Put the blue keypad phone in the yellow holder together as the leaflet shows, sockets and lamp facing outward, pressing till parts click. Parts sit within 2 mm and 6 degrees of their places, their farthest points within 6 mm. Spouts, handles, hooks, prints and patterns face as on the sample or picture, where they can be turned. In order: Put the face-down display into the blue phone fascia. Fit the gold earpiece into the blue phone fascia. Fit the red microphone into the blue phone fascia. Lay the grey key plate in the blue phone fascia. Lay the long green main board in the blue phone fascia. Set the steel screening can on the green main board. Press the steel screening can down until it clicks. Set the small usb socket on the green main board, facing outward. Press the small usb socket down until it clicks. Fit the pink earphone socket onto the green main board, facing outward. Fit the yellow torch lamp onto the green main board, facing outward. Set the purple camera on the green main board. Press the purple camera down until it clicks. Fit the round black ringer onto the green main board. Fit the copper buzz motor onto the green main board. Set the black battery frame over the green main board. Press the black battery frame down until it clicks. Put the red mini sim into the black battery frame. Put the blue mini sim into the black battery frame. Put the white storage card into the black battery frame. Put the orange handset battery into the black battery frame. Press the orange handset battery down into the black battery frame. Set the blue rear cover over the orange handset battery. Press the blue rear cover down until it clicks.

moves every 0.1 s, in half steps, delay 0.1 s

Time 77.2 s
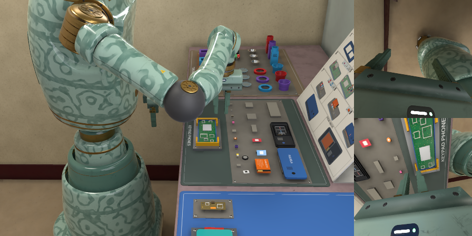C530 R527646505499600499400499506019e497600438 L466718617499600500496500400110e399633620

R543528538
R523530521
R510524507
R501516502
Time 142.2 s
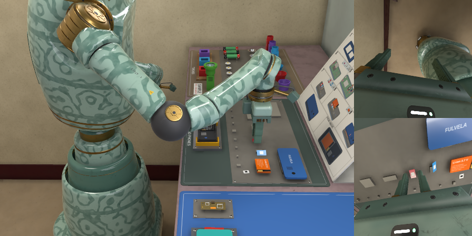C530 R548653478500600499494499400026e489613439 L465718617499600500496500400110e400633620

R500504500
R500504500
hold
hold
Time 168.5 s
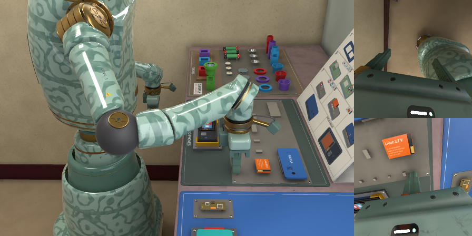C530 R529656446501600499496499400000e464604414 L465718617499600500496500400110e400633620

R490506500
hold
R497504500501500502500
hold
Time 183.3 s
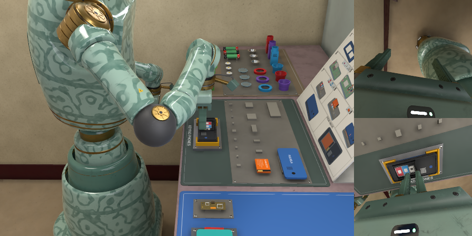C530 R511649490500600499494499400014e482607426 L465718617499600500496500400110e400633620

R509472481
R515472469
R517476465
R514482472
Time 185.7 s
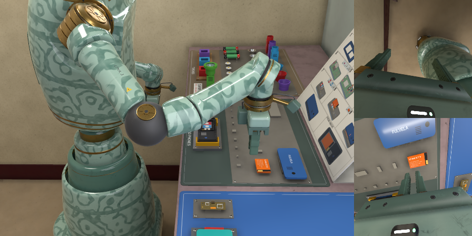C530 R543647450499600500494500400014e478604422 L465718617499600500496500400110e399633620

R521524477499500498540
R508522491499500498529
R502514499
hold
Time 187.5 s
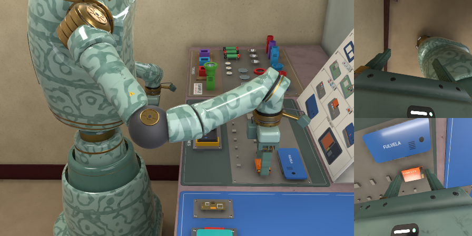C530 R547653448500600499494499400064e479607424 L465718617499600500496500400110e399633620

hold
hold
R500500500500500500485
hold
hold
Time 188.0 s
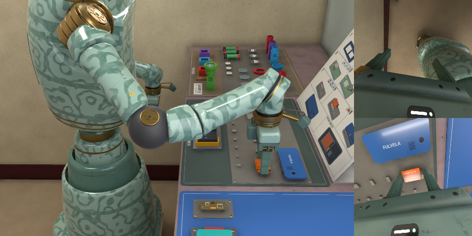C530 R547654448500600499494499400052e479607424 L465718617499600500496500400110e399633620

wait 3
R498494501
R498488501
R495478504
R489470513
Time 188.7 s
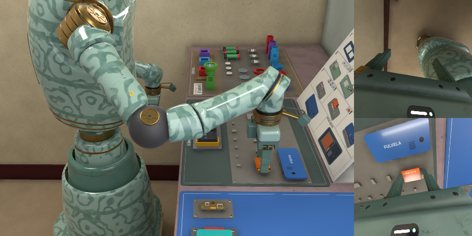C530 R546652448500600499494499400052e479607424 L465718617499600500496500400110e399633620

R474464536
R460466557
R448472571
R442480580
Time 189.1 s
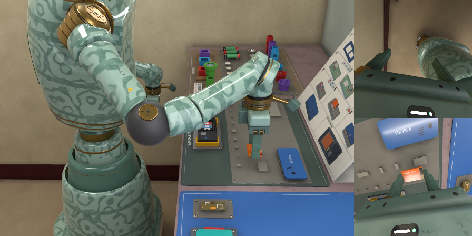C530 R539645458501600499494499400052e478603421 L465718617499600500496500400110e399633620

R440488584
R440492584
R440496584501498502500e517506517
R441500586e522510523
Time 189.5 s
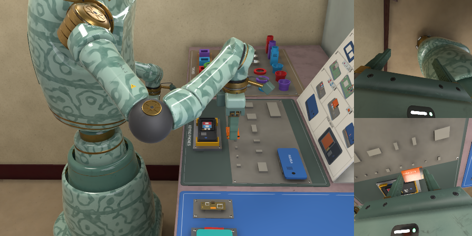C530 R529643473501600499494499400052e480602422 L465718617499600500496500400110e399633620

R443504582e525512527
R449508572
R458514558
R469516545
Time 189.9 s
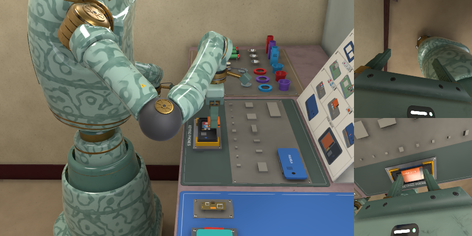C530 R518645490500600499495499400052e484604427 L466718617499600500496500400110e400633620

R482518526
R493520510
R497514502
hold
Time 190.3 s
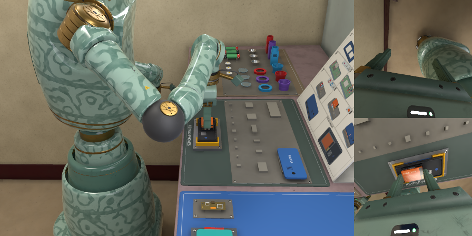C530 R514649494500600499495499400052e486607430 L465718617499600500496500400110e399633620

hold
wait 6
R500502500
R500504500500502500500
R500508500
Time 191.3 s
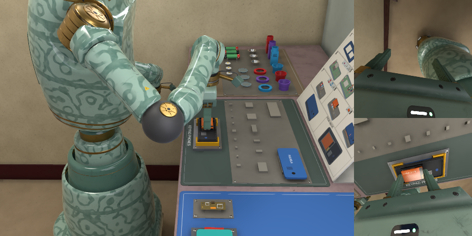C530 R514649494500600499495499400052e485608430 L465718617499600500496500400110e399633620

R500510500
hold
hold
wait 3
R498502501500500500510
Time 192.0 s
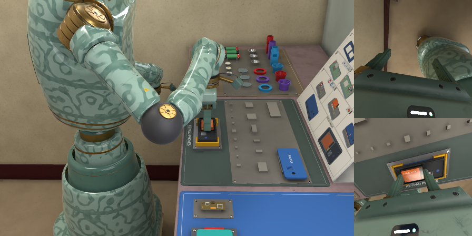C530 R515650494500600499494499400052e485609430 L465718617499600500496500400110e399633620

R498502501500500500504
R498498501
R500494500
R500490500
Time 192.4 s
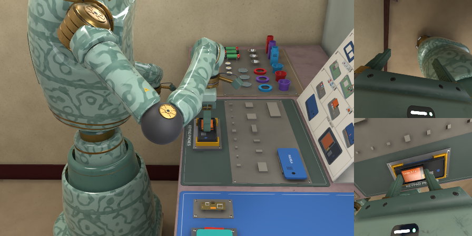C530 R514650494500600499494499400056e485609430 L465718617499600500496500400110e399633620

R499494498
hold
hold
R500500500500500500460
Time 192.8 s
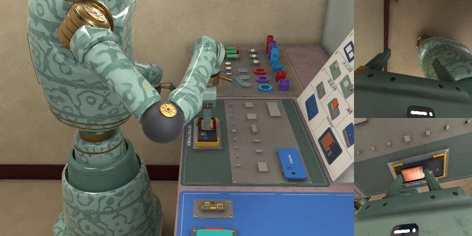C530 R514649494500600499494499400056e485608430 L465718617499600500496500400110e399633620

R500500500500500500460
R498500501500500500460
R498498501500500500476
hold
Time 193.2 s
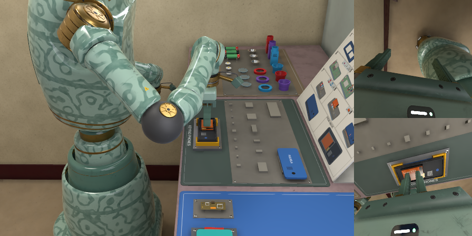C530 R514649494500600499494499400001e485608430 L465718617499600500496500400110e399633620

hold
R500500500
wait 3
R500504500
R500506500
R500508500
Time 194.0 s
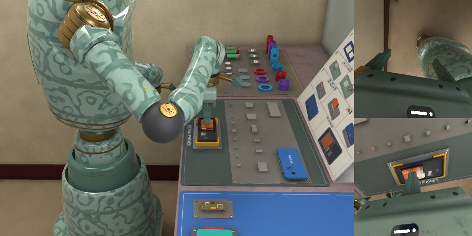C530 R514650494500600499494499400000e485608430 L465718617499600500496500400110e399633620

R500510500
hold
R499506498
hold
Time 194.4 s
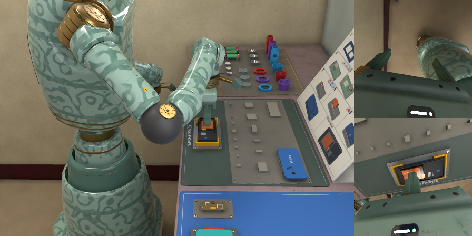C530 R515651494500600499494499400000e485609430 L465718617499600500496500400110e399633620

R499508498
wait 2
R499498498
R499488498498502501500
R505474496500512500500
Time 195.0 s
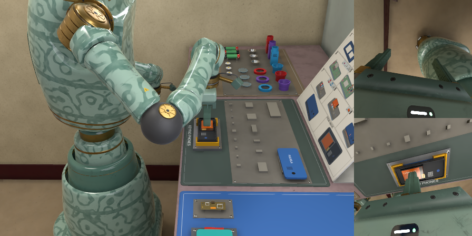C530 R515650494500600499493499400000e485608430 L466718617499600500496500400110e399633620

R512468489500526500540
R535470469500538500540
R556478448500546500540
R570486436500552500525
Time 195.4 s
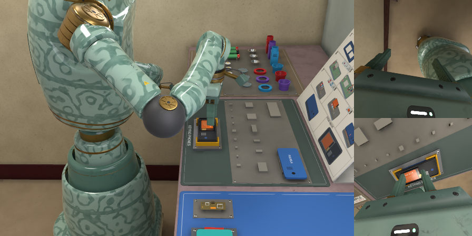C530 R519644490500600499474499404052e486603428 L465718617499600500496500400110e399633620

R576490431500556500500
R578494430499560498500
R578498430499562498500e502492499
R579500429499564498500
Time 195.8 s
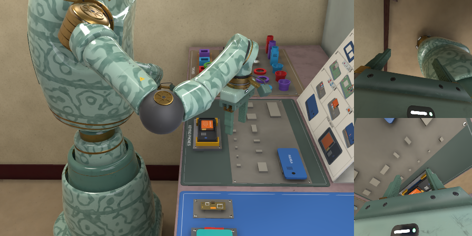C530 R535643476500600500437499423065e485598424 L465718617499600500496500400110e399633620

R579504429499566498500
R579506429499564498500
R576510431499560498500
R571512435499558498500
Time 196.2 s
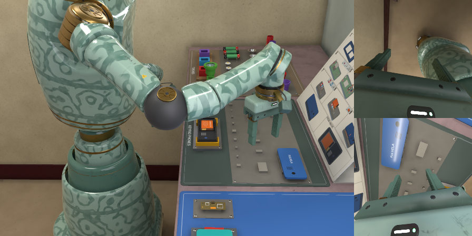C530 R551644461499600500409499459065e488597426 L465718617499600500496500400110e400633620

R568516440498554497500
R556522451496548498500
R543526464497540500500
R523526481499528498500
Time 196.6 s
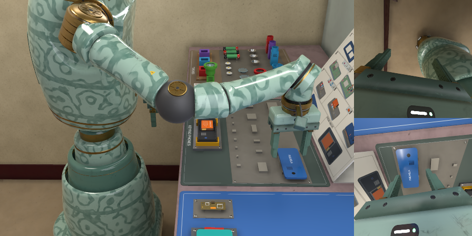C530 R564648449499600500400499496065e493596431 L466718617499600500496500400110e400633620

R508522494498516497500
R500514500
R500504500499502498500
R500500500
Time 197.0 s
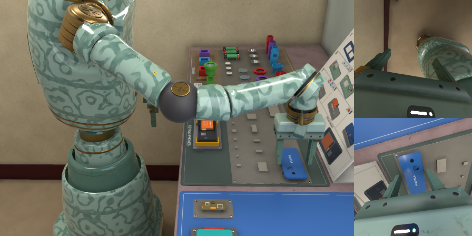C530 R566651447500600499400500507065e495598434 L465718617499600500496500400110e400633620

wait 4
R499500498
R498502497
R496502498
R496504498
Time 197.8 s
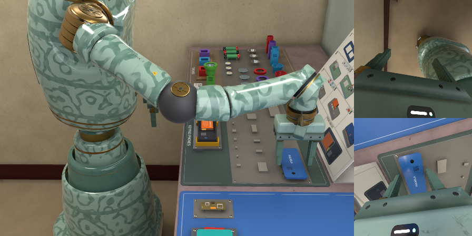C530 R566652447500600499400500506065e495598434 L465718617499600500496500400110e400633620

R496508498
R499512498
R500508500
R501504502
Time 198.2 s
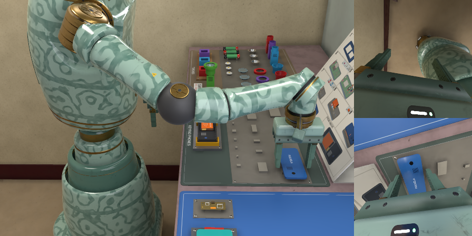C530 R565654446500600499400500506065e494598433 L465718617499600500496500400110e400633620

R500500500500498500500
hold
hold
hold
R498500501500500500478
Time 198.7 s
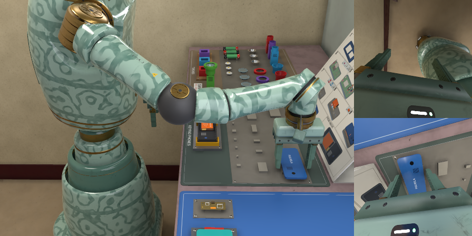C530 R566654447500600499400500505065e494599434 L465718617499600500496500400110e400633620

hold
hold
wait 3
R499494498
R497488500
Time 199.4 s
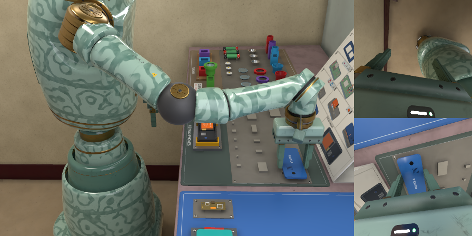C530 R565654447500600499400500505053e494599434 L465718617499600500496500400110e400633620

R494476505
R483466515
R459462532
R434464549
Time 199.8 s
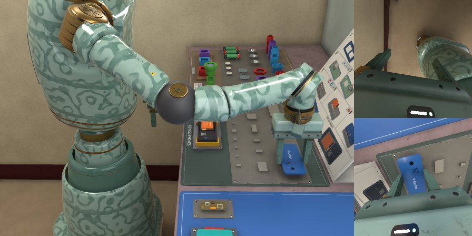C530 R564650448500600499400500505053e493597432 L466718617499600500496500400110e400633620

R418472561
R410480566
R409488569
R408492570
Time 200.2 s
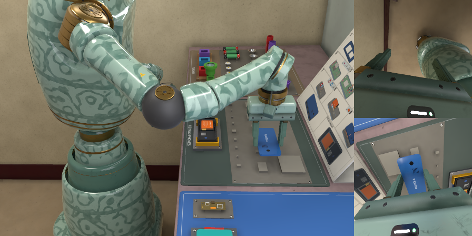C530 R547643461501600498400501505053e485595422 L465718617499600500496500400110e400633620

R408496570
R409500569
R413504567
R417508563
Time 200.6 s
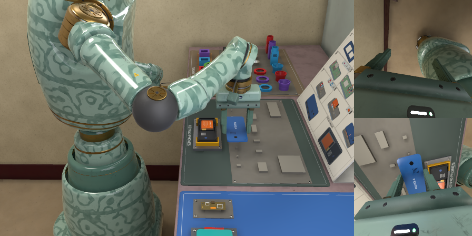C530 R528643476501600499400501505053e482594420 L465718617499600500496500400110e400633620

R430512554
R445516543
R467520527e500522510
R484520512501502502500
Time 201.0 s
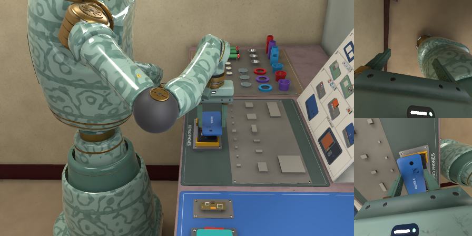C530 R515646486501600499400501505053e483597422 L465718617499600500496500400110e400633620

R495514504
R498504501500500500500
hold
hold
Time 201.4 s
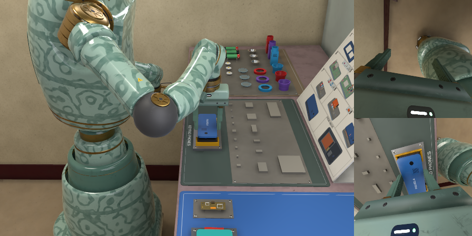C530 R514648487500600499400500506053e482599422 L465718617499600500496500400110e400633620

hold
hold
R500500500
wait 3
R499504498500500497500
R498506497502498493500
R498508497
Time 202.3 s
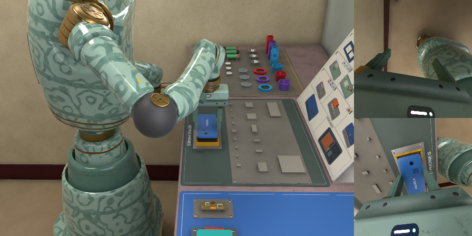C530 R514649486501600499400501506053e482599422 L465718617499600500496500400110e400633620

R499506498502500496500
R501504502
hold
hold
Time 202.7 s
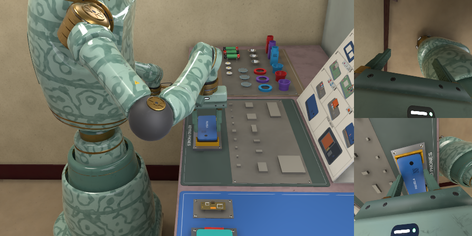C530 R514650486504600501400504506053e480600421 L465718617499600500496500400110e400633620

R501500502
R501500502500500503500
R500500500498500504500
R500502500498500504500
R498502501498500504500
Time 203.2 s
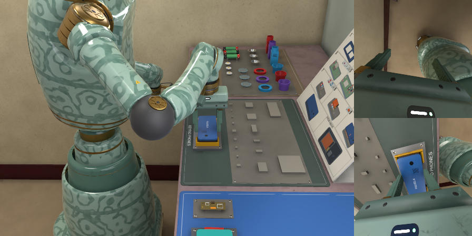C530 R514650486502600500400502506053e481600422 L465718617499600500496500400110e400633620

R499502498
R499502498
hold
hold
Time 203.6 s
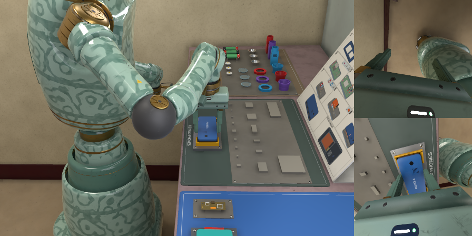C530 R514651486500600499400501506053e481600422 L465718617499600500496500400110e400633620

hold
R500502500500498500510
R500502500500498500506
R500500500500500500500
hold
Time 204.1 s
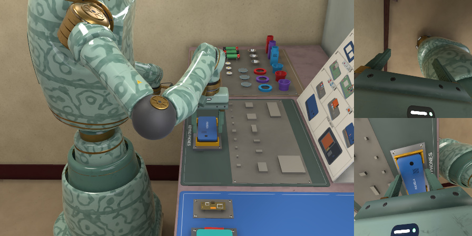C530 R514651486500600499400500505059e481600422 L465718617499600500496500400110e400633620

R498494501
R498488501
R500486503
R500492510
